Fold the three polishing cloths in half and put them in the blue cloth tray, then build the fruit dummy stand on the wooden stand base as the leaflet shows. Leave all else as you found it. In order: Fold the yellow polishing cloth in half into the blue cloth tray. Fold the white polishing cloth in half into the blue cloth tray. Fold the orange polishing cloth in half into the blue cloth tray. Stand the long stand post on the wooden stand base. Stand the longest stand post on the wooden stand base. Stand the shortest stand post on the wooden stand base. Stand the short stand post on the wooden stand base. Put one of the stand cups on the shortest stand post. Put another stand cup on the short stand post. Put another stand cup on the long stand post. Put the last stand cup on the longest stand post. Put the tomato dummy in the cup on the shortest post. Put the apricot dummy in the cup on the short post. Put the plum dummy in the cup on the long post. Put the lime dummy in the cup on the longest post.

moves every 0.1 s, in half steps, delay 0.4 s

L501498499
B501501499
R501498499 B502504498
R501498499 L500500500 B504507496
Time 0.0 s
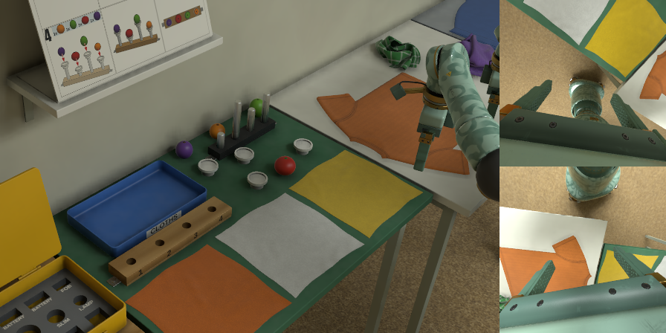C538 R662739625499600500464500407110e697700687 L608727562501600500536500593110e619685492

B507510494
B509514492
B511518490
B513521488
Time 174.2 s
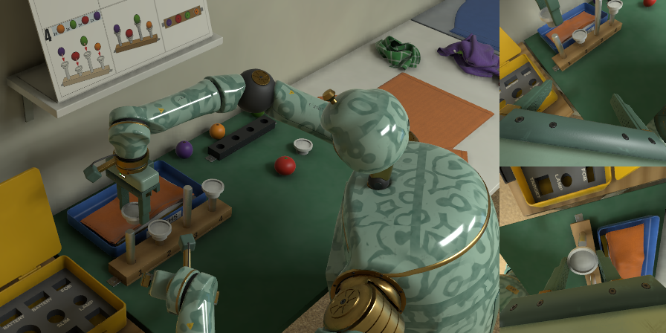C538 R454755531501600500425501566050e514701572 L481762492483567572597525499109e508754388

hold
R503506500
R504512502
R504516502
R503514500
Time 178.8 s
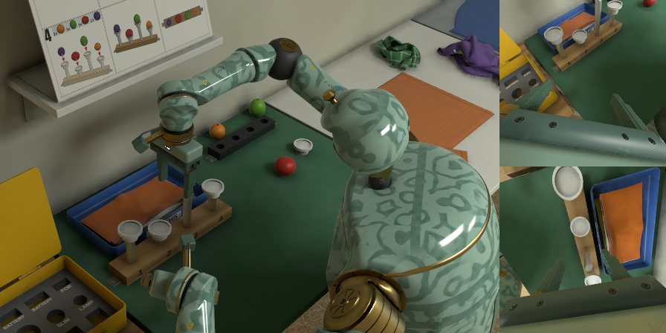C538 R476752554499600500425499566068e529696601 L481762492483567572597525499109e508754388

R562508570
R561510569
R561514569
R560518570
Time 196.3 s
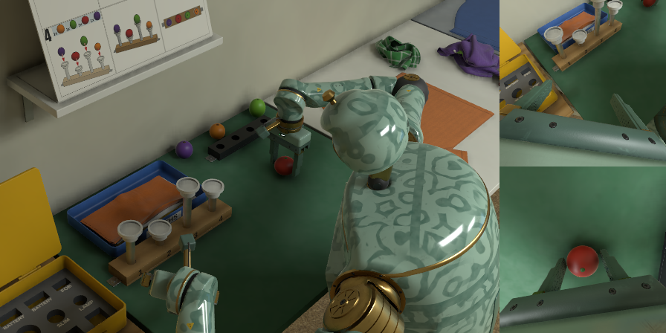C538 R540790626500600500425500566064e612730630 L481762492483567572597525499109e508754388

hold
R500500500500500500496
hold
R500500500500500500496
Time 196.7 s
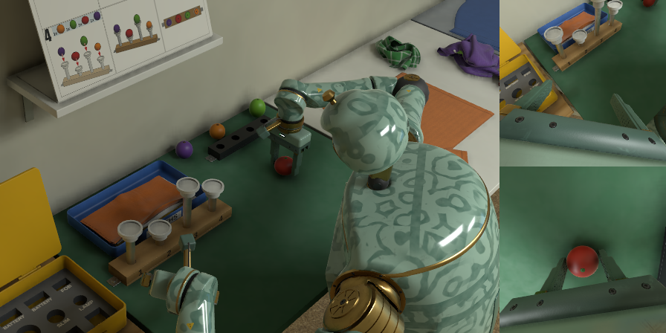C538 R540790626500600501425499566059e612730630 L481762492483567572597525499109e508754388

hold
R501500499500500500505
hold
hold
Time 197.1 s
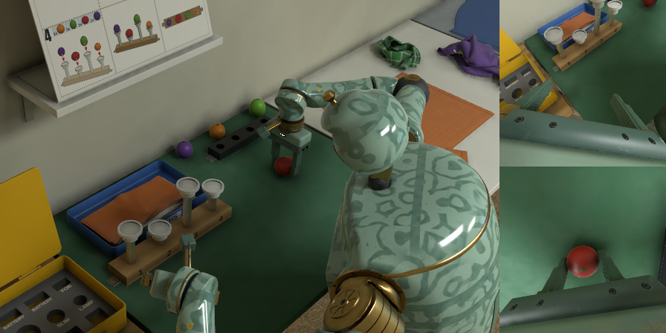C538 R540790626500600500425500566054e612731630 L481762492483567572597525499109e508754388

R501494499
R501486499
R500478500
R499472499
R493464493
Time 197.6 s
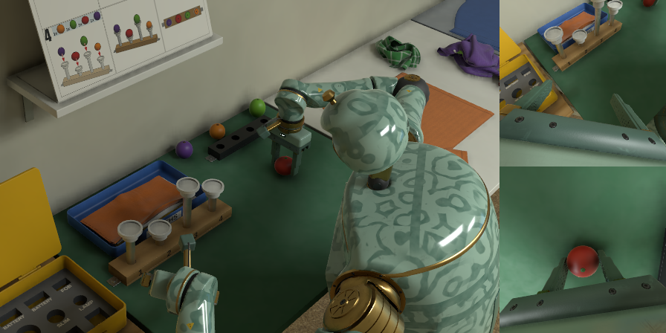C538 R540790626500600500425499566054e612731630 L481762492483567572597525499109e508754388

R485454484
R476448473
R469446466
R463446458
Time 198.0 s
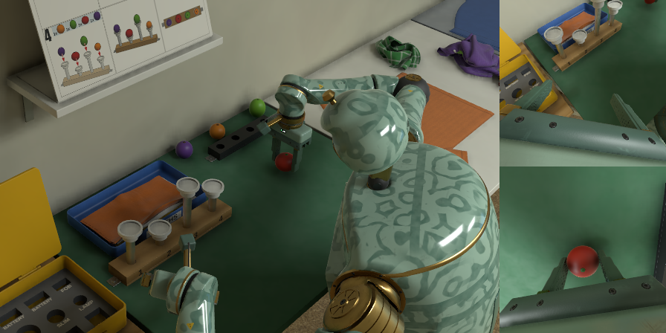C538 R540786626500600500425500566054e612730630 L481762492483567572597525499109e508754388

R458448452
R451450447
R449452446
R448454444e428452503
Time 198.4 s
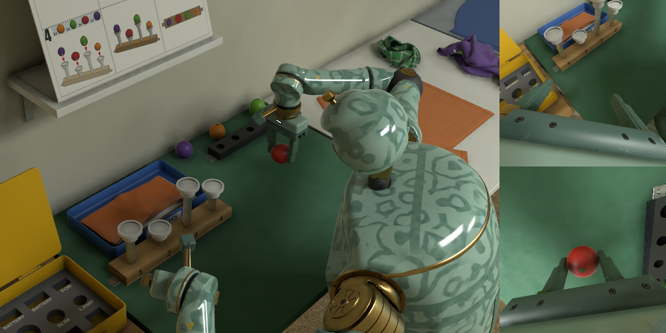C538 R535776621500600500425500566054e607727632 L481762492483567572597525499109e508754388

R448456444e428448497 Le504496499
R448458442
R445464441
R445468441
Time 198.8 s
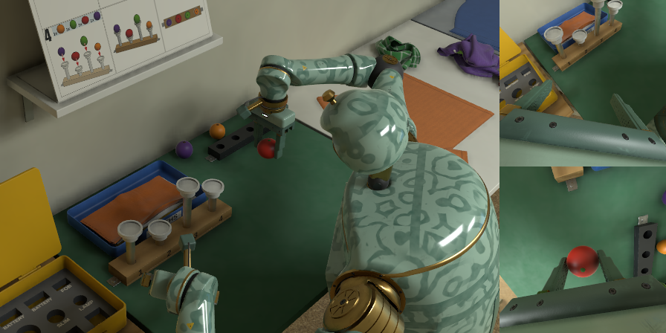C538 R525765610500600500425500566054e593719634 L481762492483567572597525499109e508754388

R444468440
R444470440
R443474438
R443476438e427472463
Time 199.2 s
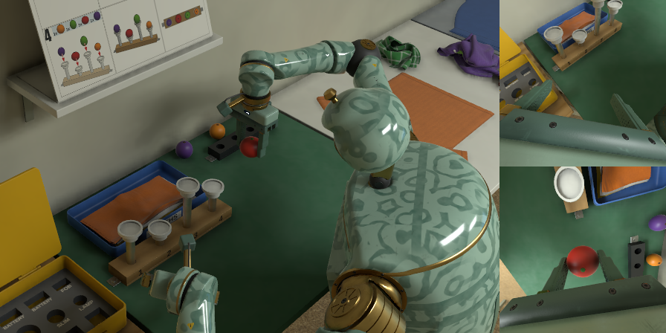C538 R514756597500600500425500566054e577709632 L481762492483567572597525499109e508754388

R443478438e432470459
R443482438
R441488437
R443494436
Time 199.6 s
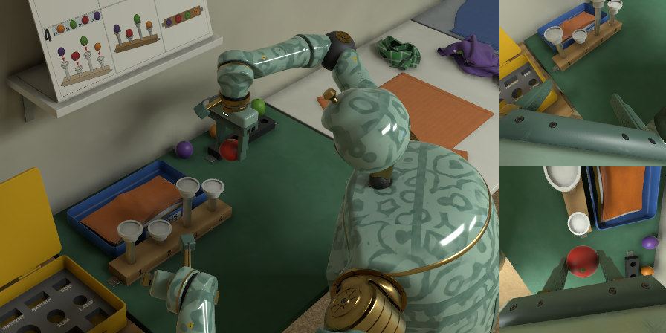C538 R502750584500600500425500566054e560703627 L481762492483567572597525499109e508753388

R442498434
R441502437
R443506438
R445514441
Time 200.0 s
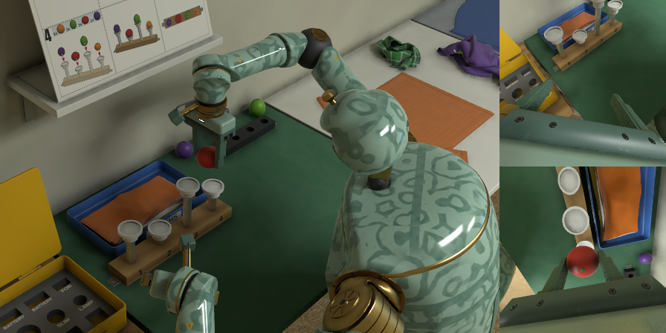C538 R490747571500600500425500566054e545697617 L481762492483567572597525499109e508754388

R449524446
R459538456
R468552467
R480562480
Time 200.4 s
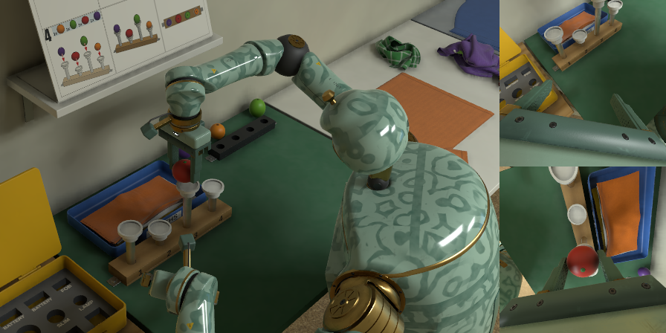C538 R477747557501600500425501566054e532697605 L481762492483567572597525499109e508754388

R488566489
R496560496
R500546500
R503524503
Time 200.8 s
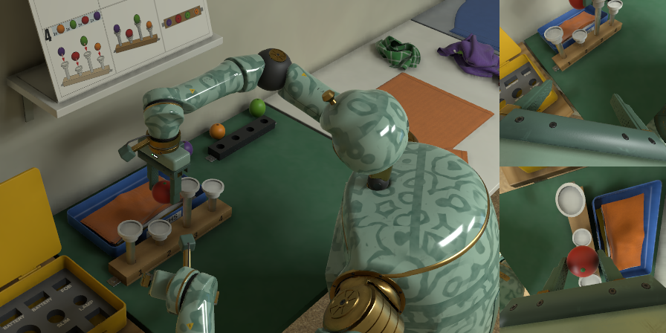C538 R468755547501600500425501566054e523701595 L481762492483567572597525499109e508754388

R501508501
hold
hold
R503506500
